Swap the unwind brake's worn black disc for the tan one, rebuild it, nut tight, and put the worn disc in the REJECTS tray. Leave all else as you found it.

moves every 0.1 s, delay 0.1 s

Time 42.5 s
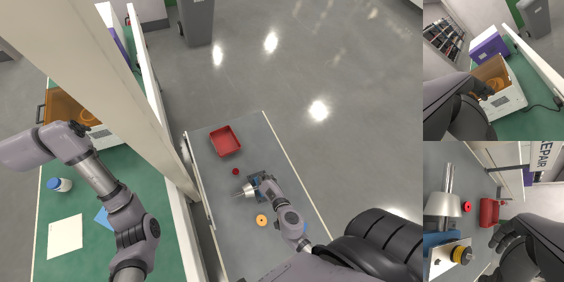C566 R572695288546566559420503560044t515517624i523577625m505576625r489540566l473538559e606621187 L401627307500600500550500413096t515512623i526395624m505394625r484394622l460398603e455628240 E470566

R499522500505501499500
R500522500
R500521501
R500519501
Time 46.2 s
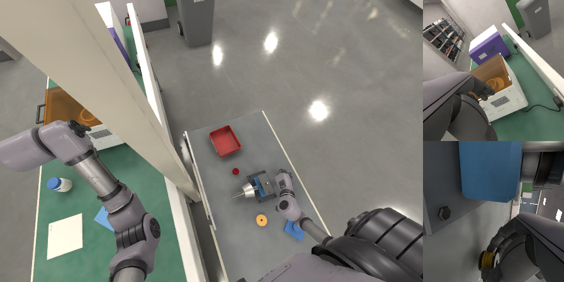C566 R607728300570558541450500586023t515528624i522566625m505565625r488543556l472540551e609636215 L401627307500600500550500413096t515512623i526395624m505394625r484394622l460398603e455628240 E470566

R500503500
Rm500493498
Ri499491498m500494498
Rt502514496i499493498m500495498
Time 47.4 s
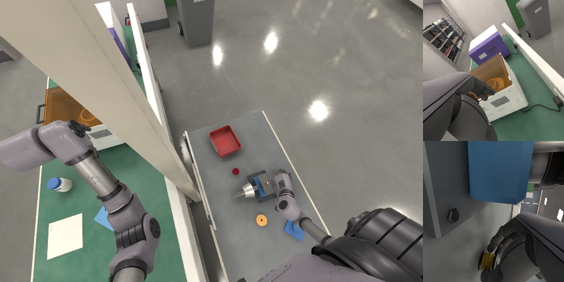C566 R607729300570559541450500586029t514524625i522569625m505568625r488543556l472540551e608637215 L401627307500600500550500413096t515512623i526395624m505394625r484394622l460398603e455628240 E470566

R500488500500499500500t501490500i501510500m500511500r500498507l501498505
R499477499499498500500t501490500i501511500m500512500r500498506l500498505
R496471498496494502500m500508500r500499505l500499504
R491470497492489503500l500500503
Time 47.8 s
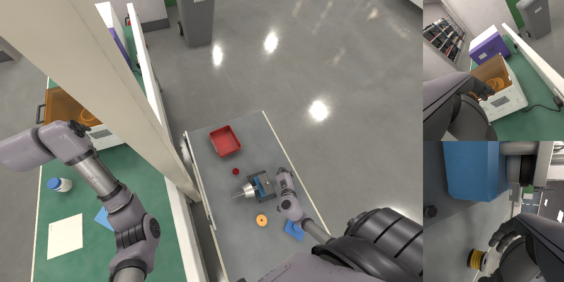C566 R606723300569560541448501585053t515513624i524581625m505581625r489540563l473538557e611634213 L401627307500600500550500413096t515512623i526395624m505394625r484394622l460398603e455628240 E470566

R488471496489486504500i500501500r500500502
R485473496489485504500l500500501
R481475497489485504500r500500501
R479477498489485504500
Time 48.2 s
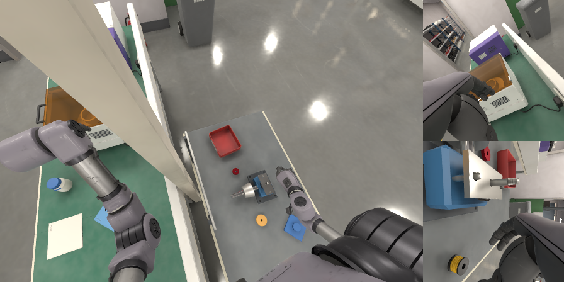C566 R600711298556570544431510572058t515510624i524583625m505584625r489540565l473538559e622624209 L401627307500600500550500413096t515512623i526395624m505394625r484394622l460398603e455628240 E470566

R477479499490485505500
R477479499490485505500
R476480500489485504500
R475481499489485504500
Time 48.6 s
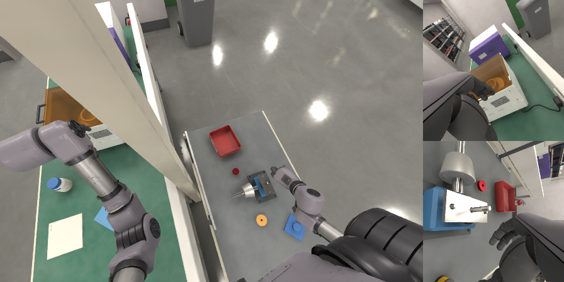C566 R590702298541580543417514554058t515510624i524583625m505584625r489540566l473538559e626619207 L401627307500600500550500413096t515512623i526395624m505394625r484394622l460398603e455628240 E470566

R477483497489485504500
R480486494488485504500
R484490493488484504500
R489493493488485505500
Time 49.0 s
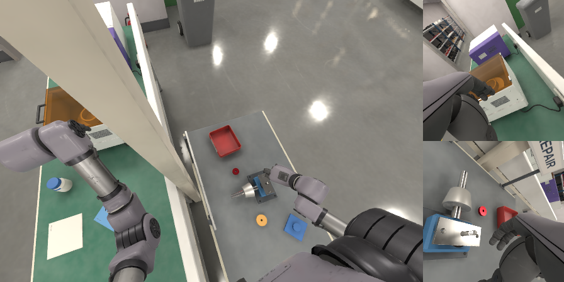C566 R580696296527589537406516531058t515510624i524583625m505584625r489540566l473538559e631615212 L401627307500600500550500413096t515512623i526395624m505394625r484394622l460398603e455628240 E470566

R492496492488486505500
R493497492488485504500
R493498492489485504500
R493498492489485505500
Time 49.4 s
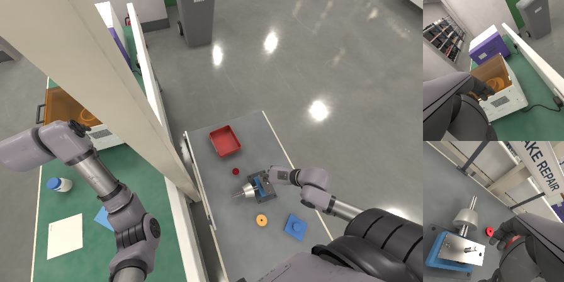C566 R575694292514595526401513507058t515510624i524583625m505584625r489540566l473538559e641606228 L401627307500600500550500413096t515512623i526395624m505394625r484394622l460398603e455628240 E470566

R495500493488486505500
R496503496488486504500
R499508499488486503500
R500512501489486504500
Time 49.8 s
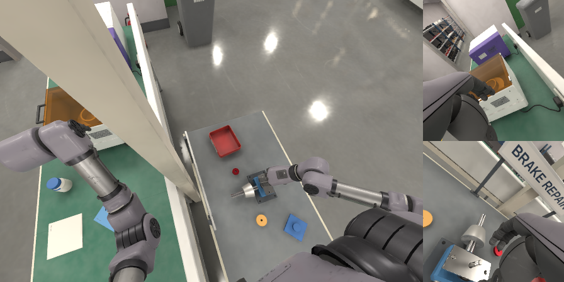C566 R572694289504599513401506484058t515510624i524583625m505584625r489540566l473538559e645600244 L401627307500600500550500413096t515512623i526395624m505394625r484394622l460398603e455628240 E470566

R501516502490487504500
R501519502492490503500
R500523501495495502500
R500525500
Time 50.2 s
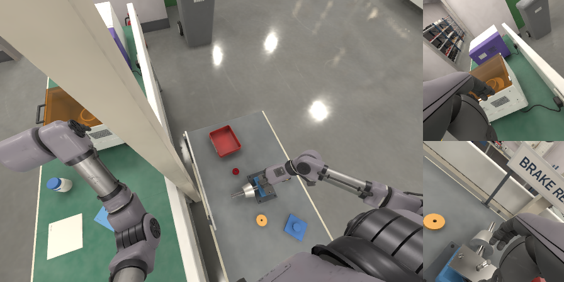C566 R572702289498600500406498467058t515510624i524583625m505584625r489540566l473538559e640609248 L401627307500600500550500413096t515512623i526395624m505394625r484394622l460398603e455628240 E470566

R500525500
R500523500
R500515500
hold
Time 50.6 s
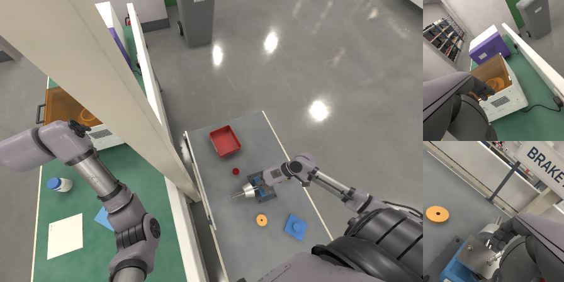C566 R572711289497600499406497467058t515510624i524583625m505584625r489540566l473538559e632621242 L401627307500600500550500413096t515512623i526395624m505394625r484394622l460398603e455628240 E470566

hold
hold
Rt500501500i500499500m500499500
Rt500505500i500495500m500496500
Rt500508500i499492500m500492500
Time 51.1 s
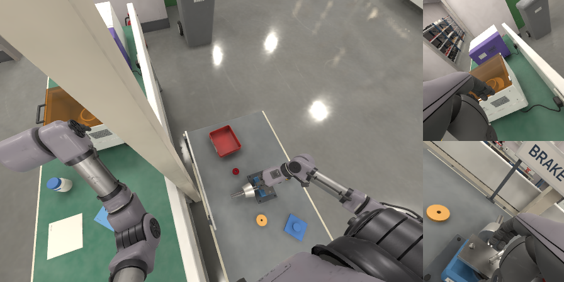C566 R572712289498600499406497467058t515511624i524583625m505583625r489540566l473538559e631623241 L401627307500600500550500413096t515512623i526395624m505394625r484394622l460398603e455628240 E470566

Rt500511500i499490500m500490500
Rt500504500i500495500m500495500
Rt500498500i500501500m500495500
Rt501512498i500494499m500495499r500500499l500500499
Rt502529493i499485497m500488496r500500497l500500498
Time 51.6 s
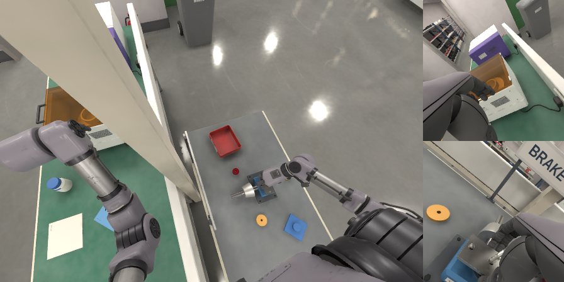C566 R572712289498600499406497467045t515515625i523576626m505575625r489540566l473538559e631623241 L401627307500600500550500413096t515512623i526395624m505394625r484394622l460398603e455628240 E470566

Rt504543485i498478495m500481493l500500497
R500498500m500480493r500500497
R500494500t504542484i498476494m500478492r500500497l500500498
R500491500t504539486i498478494m500479493l500500498
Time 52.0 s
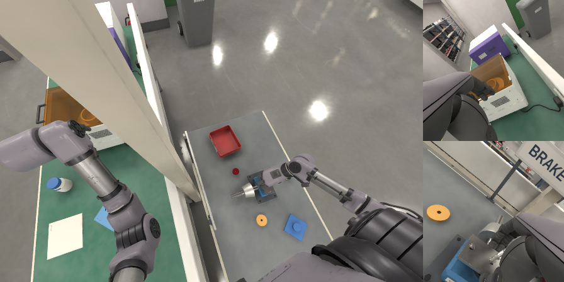C566 R572712289498600499406498467040t515520624i523574625m505574625r489540563l473538556e631622241 L401627307500600500550500413096t515512623i526395624m505394625r484394622l460398603e455628240 E470566

R500489501t504535488i498480495m500482494r500500497l500500498
R500484501500499500500t503528493i499484497m500486496r500501497l500500498
R500476501t503519496i499489498m500490497l500501498
R500469501t502510499i499493499m500494499r500501497l500501498
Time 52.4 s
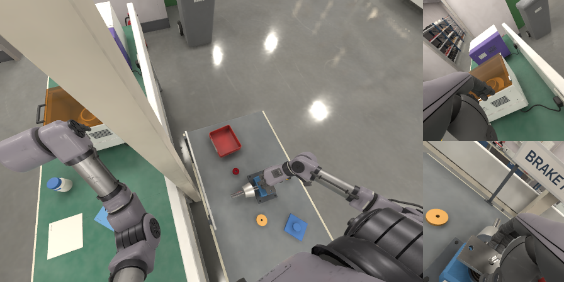C566 R572706289498600499406498467040t514519624i523574626m505574625r488541559l473538554e634618243 L401627307500600500550500413096t515512623i526395624m505394625r484394622l460398603e455628240 E470566

R499468501t502508499i500495499m500495499l500501498
R487474507r500501498l500501498
R472485516t501516497i499492498m500493498
R458497523t501524495i499489498m500490497r500501500l500501499
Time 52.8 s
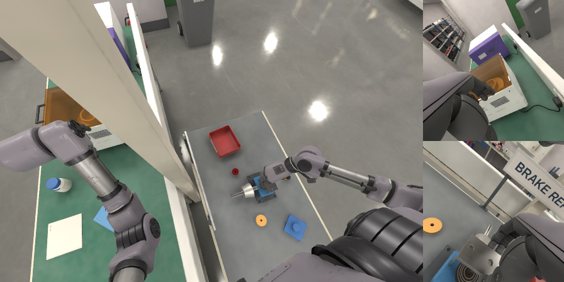C566 R569695291498600499406498466042t516517625i523574626m505574625r488542556l472539552e641606252 L401627307500600500550500413096t515512623i526395624m505394625r484394622l460398603e454628240 E470566

R453505527t502531492i499485497m500487496r500501500
R452508528t503532491i499484497m500486495
R452511528t503530491
R458521524t503528492i499485496
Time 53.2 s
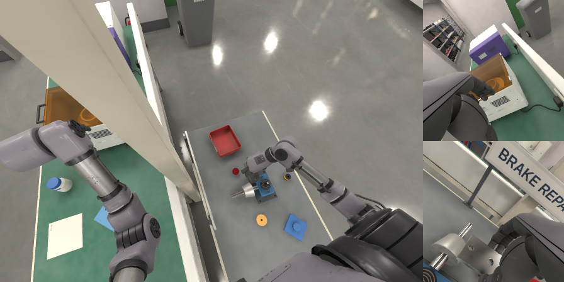C566 R550697302497600499406497467040t515519625i523574626m505574625r488543556l472540551e619633247 L401627307500600500550500413096t515512623i526395624m505394625r484394622l460398603e455628240 E470566

R467533519t503526493i499486497m500487496
R480543511t503524494i499487497m500488496
R492549505t502523495i499488498m500489497
R499544501t502521496i499489498m500490497
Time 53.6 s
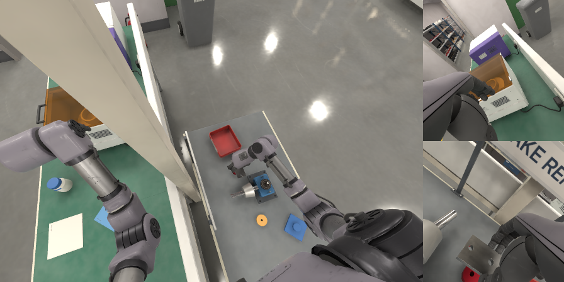C566 R537712309497600499406497466040t515518624i523574626m505574625r488543556l472540551e593646249 L401627307500600500550500413096t515512623i526395624m505394625r484394622l460398603e455628240 E470566

R501533500t502520496
R501521500i499490498m500491497
R501515500t502519496
R500508500t502520496
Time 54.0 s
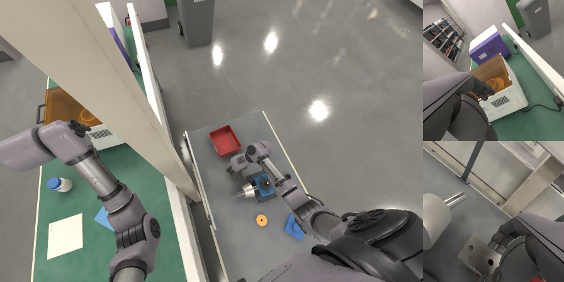C566 R538726309498600499406497466041t515518625i523574626m505574625r488543556l472540551e585648250 L401627307500600500550500413096t515512623i526395624m505394625r484394622l460398603e455628240 E470566

Rt502522495i499489498m500490497
Rt502524494i499488497
Rt502525494i499487497m500489496
R500501500t502522495i499489498m500490497
Rt501509499i500495500m500496499
R501500500t500499500i500501500m500500501
R501499500m500501500
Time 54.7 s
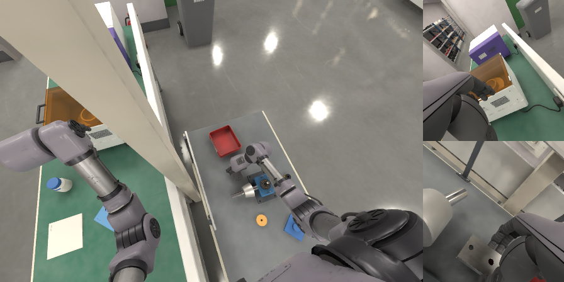C566 R537727309498600499406497467042t515517625i523575626m505574625r488543556l472540551e584648251 L401627307500600500550500413096t515512623i526395624m505394625r484394622l460398603e455628240 E470566

Rt500499500i500501500
Rm500501499
R500499500t500498500i500502500m500502500
R500490500t500495500i501506500m500506500r500499502l500499502
R500478500t500492500i501508500m500509500r500499505l500499504
R500464500t500494500i501507500m500507500r500499505l501498505
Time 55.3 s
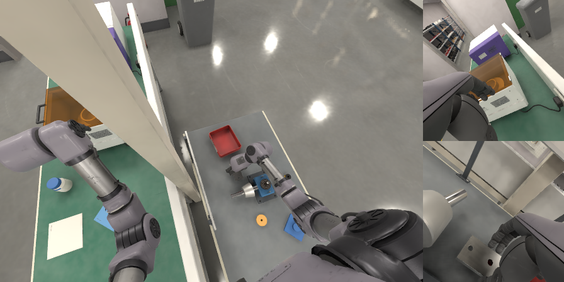C566 R538726309498600499406498467049t515514625i523578626m505578625r488543556l472540551e585648250 L401627307500600500550500413096t515512623i526395624m505394625r484394622l460398603e455628240 E470566

R500454500r500499505l500498505
R504450498r500499505l500499504
R510451495r500499504l500500503
R522463488r500499503
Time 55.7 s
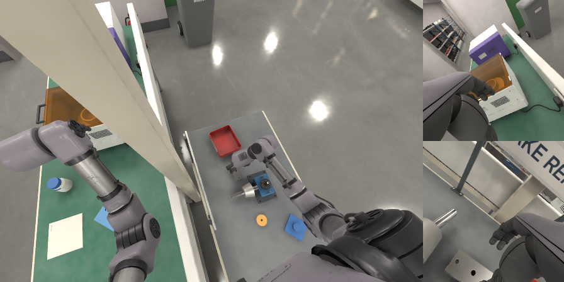C566 R538708309498600500406498467061t515508625i524585626m505585625r489541563l473537557e594646248 L401627307500600500550500413096t515512623i526395624m505394625r484394622l460398603e455628240 E470566

R534474481l500500501
R542485476t500501500
R545492474
R545495474
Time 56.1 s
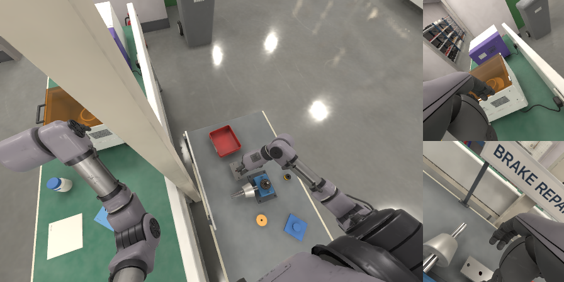C566 R550695302498600500406498466061t515508625i524585626m505585625r489540566l473538559e617634247 L401627307500600500550500413096t515512623i526395624m505394625r484394622l460398603e455628240 E470566

R544496475
R537504479
R528515484
R515523490
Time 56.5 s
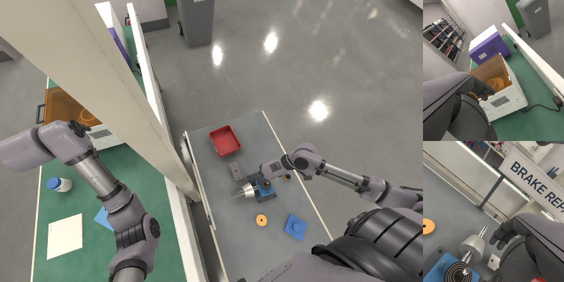C566 R568694291498600500406498466061t515509625i524585626m505585625r489540566l473538559e640608251 L401627307500600500550500413096t515512623i526395624m505394625r484394622l460398603e454628240 E470566

R506525497
R500526500
R499526500
R500524500
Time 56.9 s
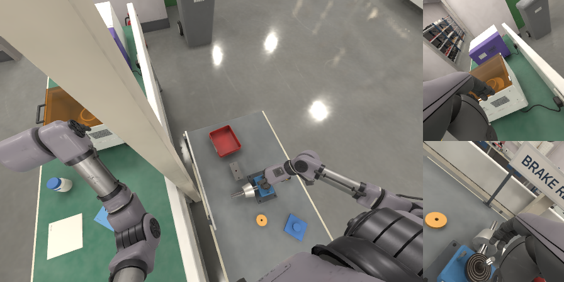C566 R573705289497600499406497467061t515509625i524585626m505585625r489540566l473538559e637615245 L401627307500600500550500413096t515512623i526395624m505394625r484394622l460398603e455628240 E470566

R500521501
R500513500
R500505500
hold
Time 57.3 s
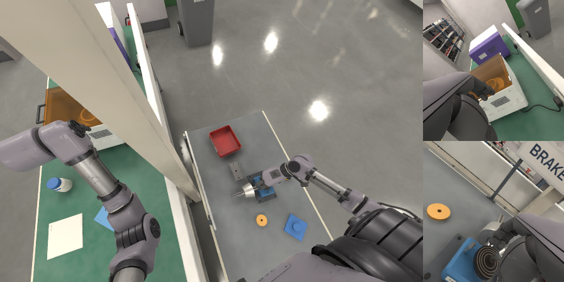C566 R572713289497600499406497467061t515509625i524585626m505585625r489540566l473538559e630624241 L401627307500600500550500413096t515512623i526395624m505394625r484394622l460398603e455628240 E470566

R500500500
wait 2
Rt500502500i500499500m500497500
Rt500506500i500495500m500495500
Rt500504500i499492500m500495500
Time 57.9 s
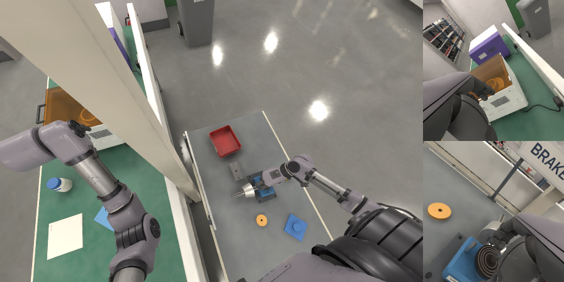C566 R572714289498600499406498467060t515509625i524585626m505584625r489540566l473538559e629624241 L401627307500600500550500413096t515512623i526395624m505394625r484394622l460398603e455628240 E470566

Rt500504500i500496500m500495500
Rt500504500i500496500m500495500
Ri500497500
Rt500499500i500499500m500499500
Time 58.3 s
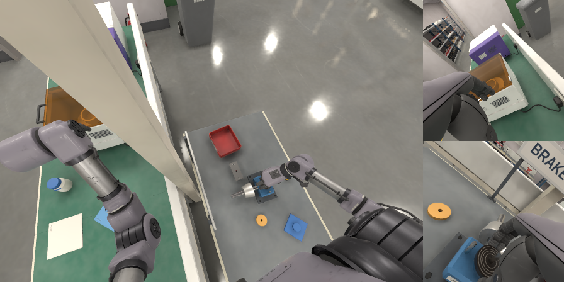C566 R572714289498600499406498467049t515514625i523579626m505578625r489540566l473538559e629624241 L401627307500600500550500413096t515512623i526395624m505394625r484394622l460398603e455628240 E470566

Rt501513498i499493498m500494498r500500499l500500499
Rt502529493i499486497m500487496r500500497l500500498
Rt503539488i499481496m500482494l500500497
R500495500t503534490i499483496m500484495r500500497
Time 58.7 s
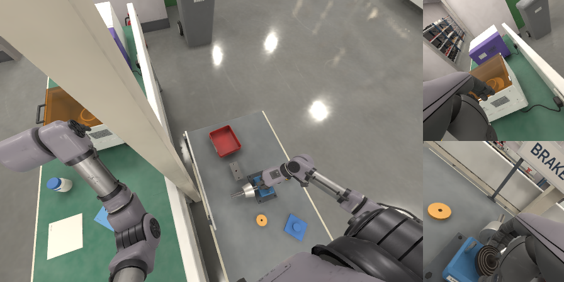C566 R573714289498600499406498467044t515517624i523576625m505576625r489540564l473538558e629624241 L401627307500600500550500413096t515512623i526395624m505394625r484394622l460398603e455628240 E470566

R500484501t503531492i499483497r500500497l500500498
R500474501t503525495i499486498m500486497l500500498
R500468501t502519497i499489499m500489498r500500497l500500498
R498466503500501500500t501513498i499492499m500492499r500501497l500500498
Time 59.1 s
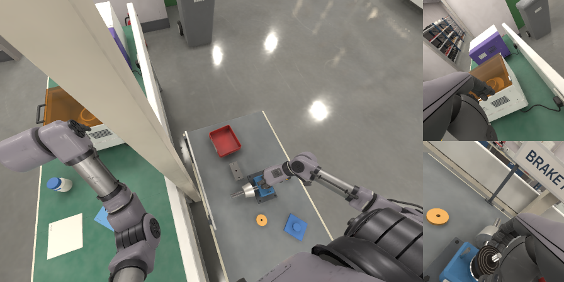C566 R572706289498600499406498467044t515517624i523576625m505576625r489540561l473538555e634618243 L401627307500600500550500413096t515512623i526395624m505394625r484394622l460398603e455628240 E470566

R495465507500504500500t501510499i500494499m500494499l500501498
R488472516500507501500t500508499i500496499m500496499r500501498l500501498
R478486529500509501500t500506499i500497499m500497499r500501498
R469500539500509500500i500497500r500501500l500501499
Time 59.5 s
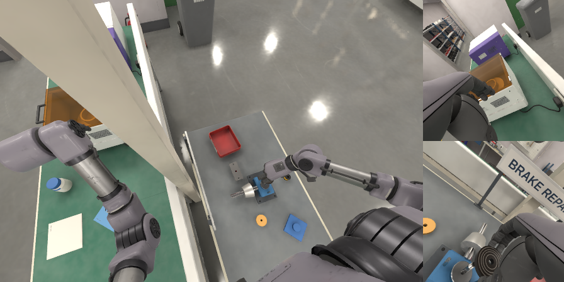C566 R569693294498600499404498473046t515515625i523576625m505576625r488541558l473538553e642603254 L401627307500600500550500413096t515512623i526395624m505394625r484394622l460398603e455628240 E470566

R465505543500509500500t501510499i500495500m500495499l500501500
R465504545500510500500t501516498i499493499m500492498
R467504544500510500500t502521496i499490498m500490497r500500499l500501500
R466505544500510500500t502519497r500501499l500501499
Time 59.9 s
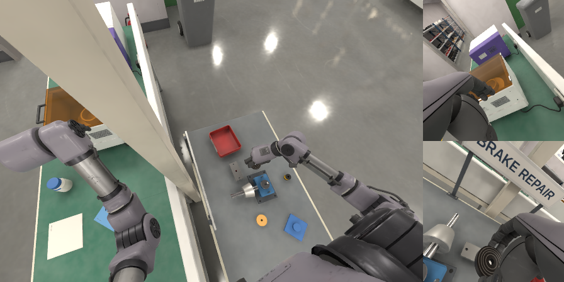C566 R555695312497600499401497487045t515516624i523575626m505576625r488542558l472539552e626626252 L401627307500600500550500413096t515512623i526395624m505394625r484394622l460398603e455628240 E470566

R466504544501510500500t502517497i499492499m500491498
R467504544501510500500t502516497i500493499m500492498r500501499
R467504543501509499500t501515498m500493499
R467505544501509499500t501514498i500493499
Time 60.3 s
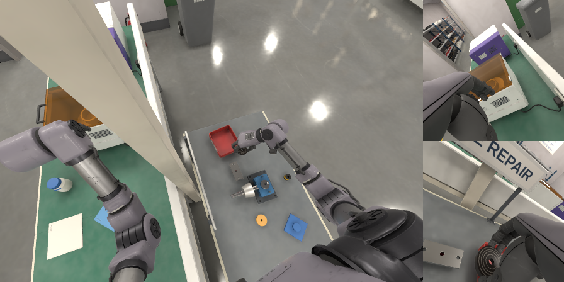C566 R541697331497600499400497501045t515516624i523575625m505576625r488543556l472540551e602641259 L401627307500600500550500413096t515512623i526395624m505394625r484394622l460398603e455628240 E470566

R466506544501510500500t501513498i500494499
R469512541501511500500t501512498m500493498
R474525535501512500500i500495499m500494498
R482538525501512500500t501511498
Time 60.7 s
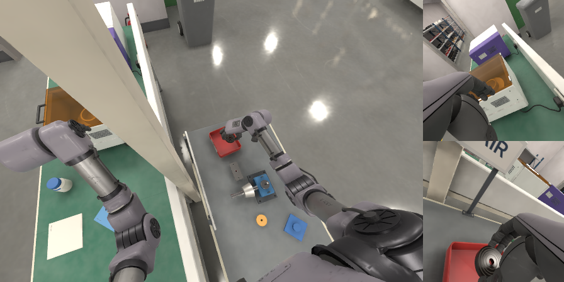C566 R527701348497600500401497516045t515515624i523575625m505576625r488543556l472540551e580644270 L401627307500600500550500413096t515512623i526395624m505394625r484394622l460398603e455628240 E470566

R491549513501511499500t501513498i500494499
R498551505501510499500t501516498i500493499m500492498
R501543501501508500500t502519497i499491499m500491498
R503535500501506500500
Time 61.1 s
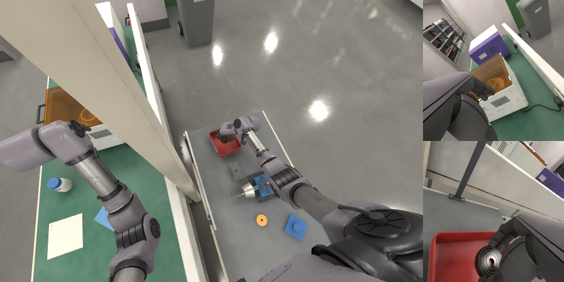C566 R523720354497600500405498531045t515516624i523575625m505576625r488543556l472540551e567643276 L401627307500600500550500413096t515512623i526395624m505394625r484394622l460398603e455628240 E470566

R502524500t502518497
R502515500t501516498i500492499m500492498
R501508500t501514498i500493499
Rt501513498i500494499m500493498
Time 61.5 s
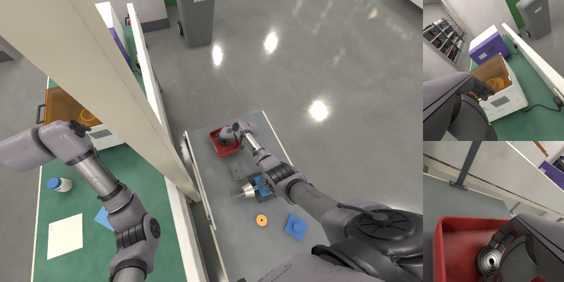C566 R523729354497600500406497534045t515516624i523575626m505576625r488543556l472540551e563641280 L401627307500600500550500413096t515512623i526395624m505394625r484394622l460398603e455628240 E470566

hold
Rt501512498
R501501499t500508499i500497499m500496499
R501500499t500501500i500499500m500499500
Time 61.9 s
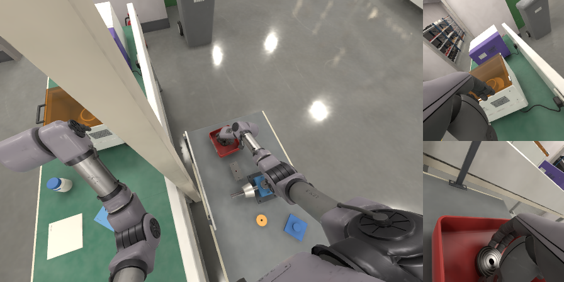C566 R523729354498600501406498534045t515515624i523575625m505576625r488543556l472540551e563640280 L401627307500600500550500413096t515512623i526395624m505394625r484394622l460398603e455628240 E470566

Rt500499500i500501500m500501500
hold
Ri500501500m500501500
R501499500t500499500i500501500m500501500
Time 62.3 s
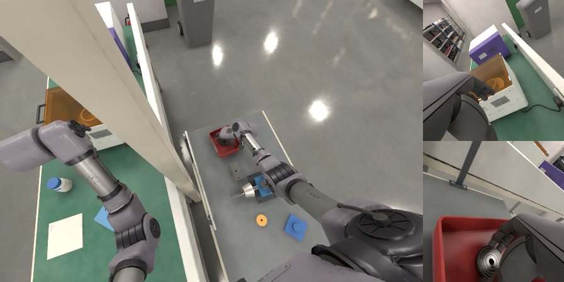C566 R523729354497600501406497534048t515514624i523577625m505577625r488543556l472540551e563641280 L401627307500600500550500413096t515512623i526395624m505394625r484394622l460398603e455628240 E470566

R500494500t500496500i500504500m500504500
R500483500t500492500i501509500m500508500r500498504l500499503
R500470500500498500500t500494500m500508500r500499505l500499504
R501459498500495500500r500499505l500499504
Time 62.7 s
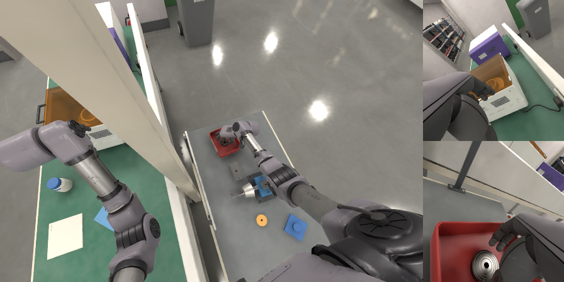C566 R523724354497600501406497534059t515509624i524583626m505583625r488542558l472540553e565642278 L401627307500600500550500413096t515512623i526395624m505394625r484394622l460398603e455628240 E470566

R504455492500493500500r500499505l500499504
R510465476500492500500r500499504l500499504
R516479462500491500500r500499504l500499503
R519492452499492500500t500501500l500499502
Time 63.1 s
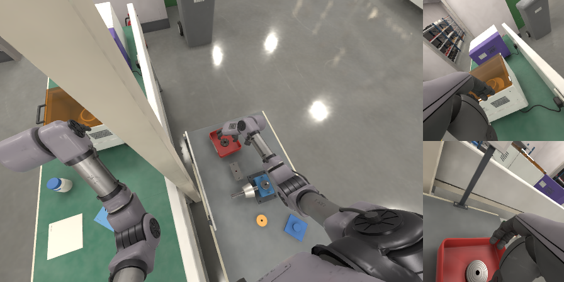C566 R526708347498600501403498524064t515507624i524586625m505586625r489541564l473538558e574645270 L401627307500600500550500413096t515512623i526395624m505394625r484394622l460398603e455628240 E470566

R520498450499492500500
R520501451499492500500
R521501449499492500500
R520501451499493500500
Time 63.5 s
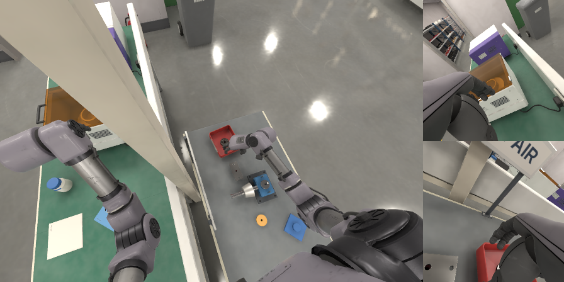C566 R534707327498600501401498513064t515507624i524586625m505586625r489541566l473537559e588647254 L401627307500600500550500413096t515512623i526395624m505394625r484394622l460398603e455628240 E470566

R520501450499493500500
R520501450499493500500
R520501450500492500500
R520501452500492500500
